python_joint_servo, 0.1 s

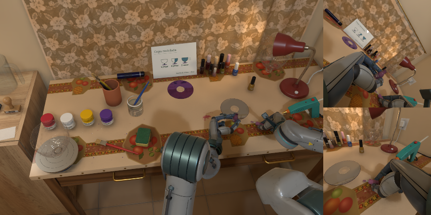R joints 136 61 47 128 36 77 -72, 552 -183 777, 37 37 -85, 71 -71 0, 0, tips 16 38 122, 16 61 122, 7 32 71, -8 28 65, -17 31 57. L joints 157 -5 25 133 -25 76 65, 522 -50 863, 42 -91 -2, -91 -42 2, 11, tips 15 -33 121, 24 -58 122, 5 -60 123, -8 -29 64, -17 -31 56. Torso joints 543. Camera -84 227 1654, 65 -1 -76, -4 -100 -2
right.servo_j([2.380, 1.071, 0.828, 2.236, 0.636, 1.338, -1.262])
right.gripper.move(0.000)
right.move_thumb(0.016, 0.038, 0.122)
right.move_index(0.016, 0.061, 0.122)
right.move_middle(0.007, 0.032, 0.071)
right.move_ring(-0.008, 0.028, 0.065)
right.move_little(-0.017, 0.031, 0.057)
left.servo_j([2.733, -0.079, 0.428, 2.319, -0.439, 1.320, 1.139])
left.gripper.move(0.011)
left.move_thumb(0.015, -0.033, 0.121)
left.move_index(0.024, -0.058, 0.122)
left.move_middle(0.005, -0.060, 0.123)
left.move_ring(-0.008, -0.029, 0.064)
left.move_little(-0.017, -0.031, 0.056)
torso.move(0.543)

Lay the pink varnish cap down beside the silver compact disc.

right.servo_j([2.372, 1.068, 0.824, 2.235, 0.630, 1.334, -1.255])
right.move_thumb(0.017, 0.049, 0.117)
right.move_index(0.017, 0.050, 0.119)
right.move_ring(-0.008, 0.028, 0.064)
right.move_little(-0.016, 0.031, 0.058)
left.servo_j([2.731, -0.079, 0.427, 2.317, -0.440, 1.319, 1.140])
left.gripper.move(0.000)
left.move_thumb(0.017, -0.051, 0.114)
left.move_index(0.022, -0.049, 0.119)
left.move_middle(0.005, -0.052, 0.119)
left.move_ring(-0.009, -0.029, 0.063)
left.move_little(-0.016, -0.031, 0.057)
